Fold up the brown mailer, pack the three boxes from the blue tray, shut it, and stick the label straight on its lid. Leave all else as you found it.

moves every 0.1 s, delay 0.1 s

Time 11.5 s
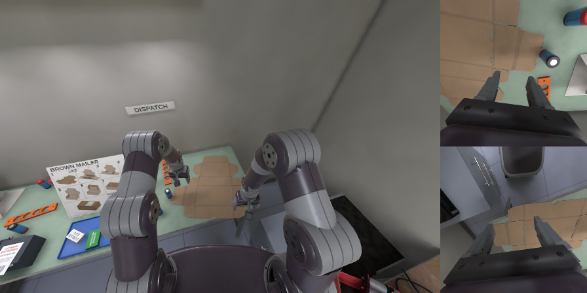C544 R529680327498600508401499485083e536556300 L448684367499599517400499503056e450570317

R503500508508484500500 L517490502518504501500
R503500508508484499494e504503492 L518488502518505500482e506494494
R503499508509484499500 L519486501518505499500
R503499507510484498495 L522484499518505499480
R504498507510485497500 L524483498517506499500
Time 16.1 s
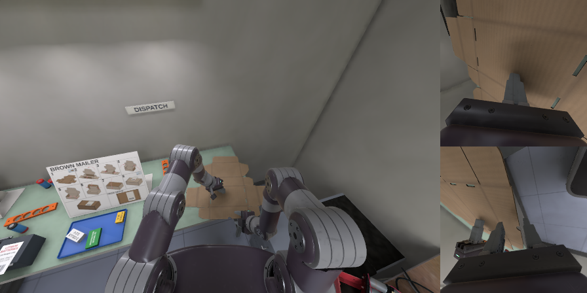C544 R522712326458577548502554416040e547600308 L506711366554583511416555500000e469599333

R500490517
R500477511499500500500
R500471511499500500500
R499474515498500500500
R499477519497500500500
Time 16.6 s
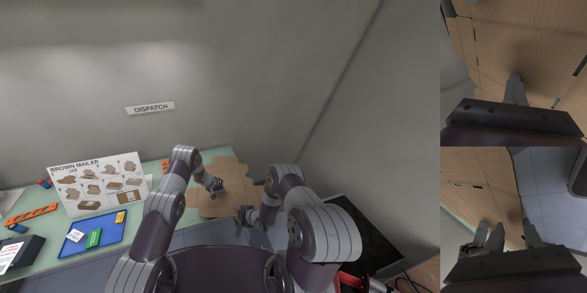C544 R522705333458578546504552415041e547589308 L506711366554583511416555500000e469599334

R498481521496500500500
R498486523495501500500
R498490524494501500500
R498494525493501499500
R498497525493501498500
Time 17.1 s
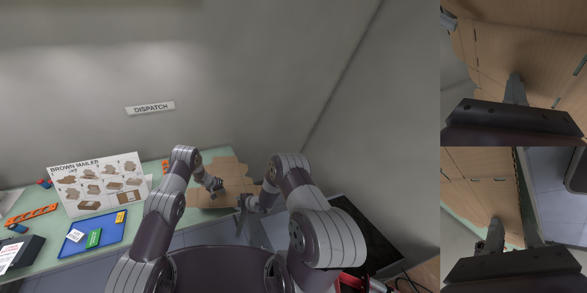C544 R522698343459583537504543410041e546581311 L507711366555583511416555500000e469599334

R498502525493501498500
R499507525493501499500
R499512522493501499500
R499515519492501498500
R500517515492501497500
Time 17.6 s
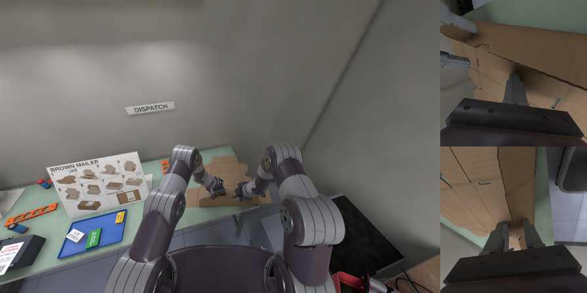C544 R521701354462589525504529404040e544584322 L507711366555583511416555500000e469599333

R501515511492501498500
R505500503492501500497
R510484496493500501495
R515472489496499502500
R517469481499499503487
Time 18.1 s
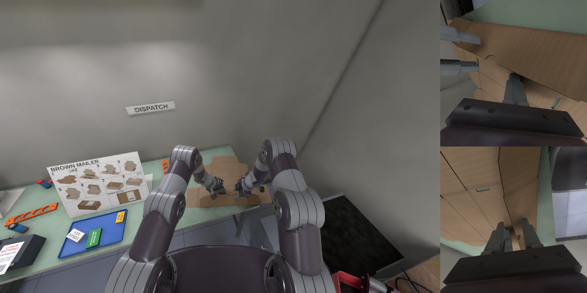C544 R523700355463592511504513401036e546579325 L507711366555583511417555500000e469599333

R520475473500500503500
R522483467500500503487
R523490462499499503500
R523494461499499503490
R526499463499499503500
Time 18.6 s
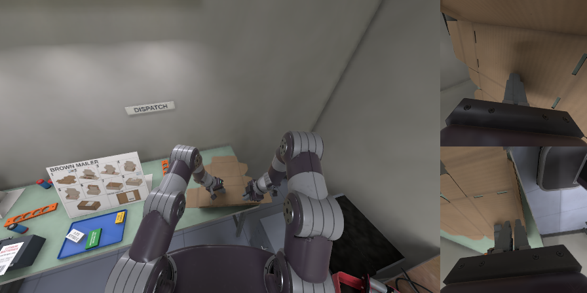C544 R534690340458590510504513401000e558570317 L507711366555583511417555500000e469599333

R529506467
R531515477
R530521486
R519516493
R508506497500500500500
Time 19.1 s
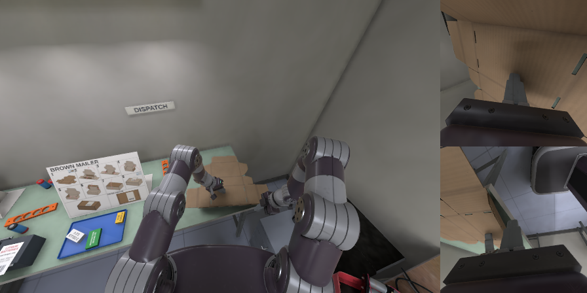C544 R549696329456589509504512401000e572576315 L506711366555583511416555500000e469599333

hold
hold
R499500499
R499500499
R505507500500499502540
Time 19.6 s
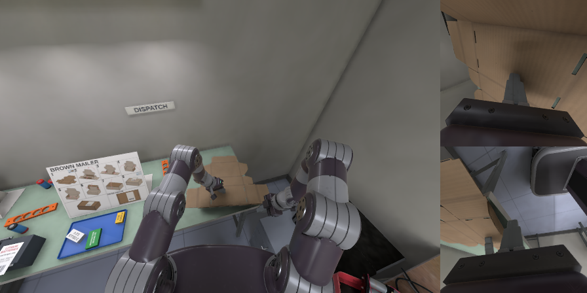C544 R550697329456589509504513401000e572577315 L507711366555583511416555500000e469599333

R514520503501497505540
R515525510501497506540
R507519521501498504538
R493509527501499501536
R482503528
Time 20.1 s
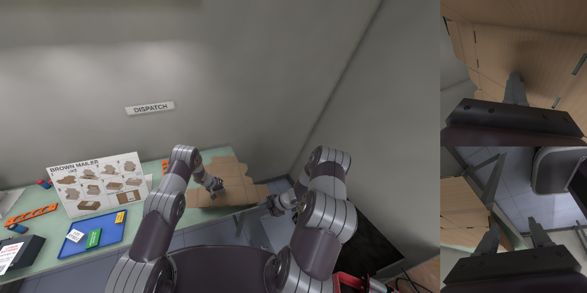C544 R554706335449586508507514401082e577588321 L506711366554583511416555500000e468599333

R474501522
R470500514
R468499507
R467499503
R474498500500500500464
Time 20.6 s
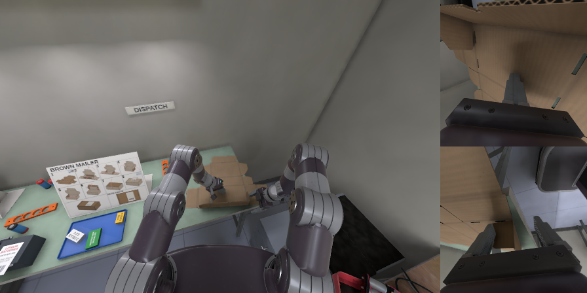C544 R540706343450586508507514401082e565588325 L506711366555583511416555500000e469599333

R486495499498500500500
R495494500497500501460
R498494501496500501462
R498495500497500500500
hold
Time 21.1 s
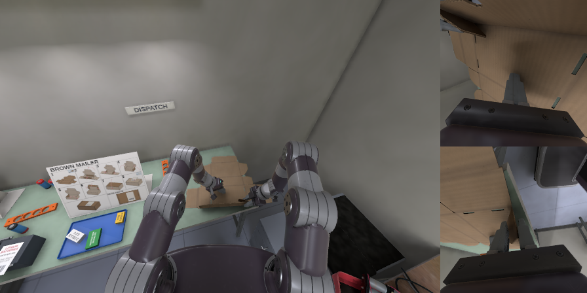C544 R535704344449586504507509401010e561587326 L506711366555583511416555500000e469599333

R495498500501500498516
R487500502502501495500
R477502500502501493500
R471503498501501492500
R469503495501500492492
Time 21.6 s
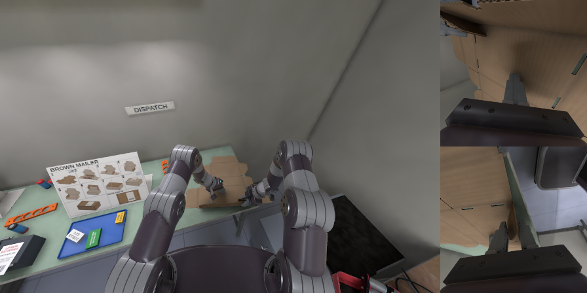C544 R528705344456590507507511401026e551585326 L506711366555583511416555500000e469599333

R471503493501500492500
R478503492500501494497
hold
R497501498500500500500
hold
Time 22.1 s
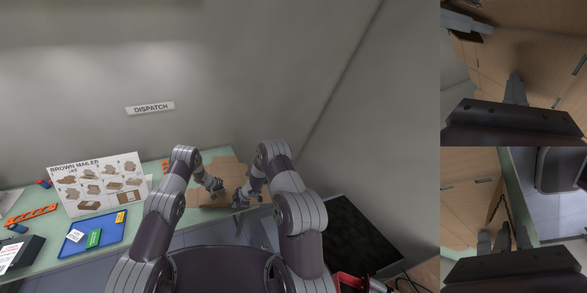C544 R518706342465594507507510401016e540584324 L507711366555583511417555500000e469599333

R500499500500500500484
R500499500500500500500
hold
hold
L497493500
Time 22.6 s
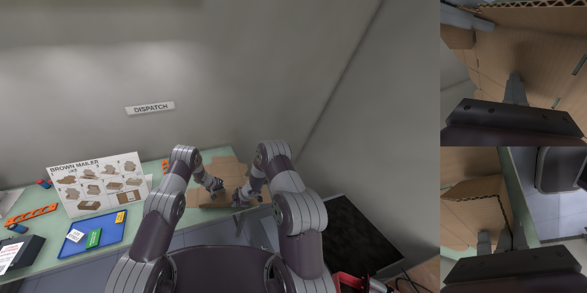C544 R518706342465593507507510401007e540584324 L507711366555583511416555500000e469599333

L491476503
R501498499500500501500 L480468508501499497510
R501495498500500503500 L468474511501499493508
R501493498500500505500 L461485513501498490512
R501493499500500506500 L457492515501498489500
